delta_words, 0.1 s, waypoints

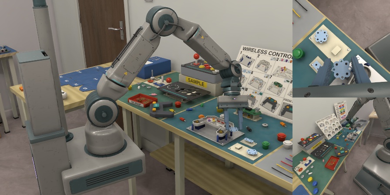R 309 576 1092, -3 86 -51, -100 1 6, 38. Base. Camera 649, -2 37 93, 100 5 0

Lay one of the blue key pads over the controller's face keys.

R left 19 away 47 ccw 1 close 2 B501500500
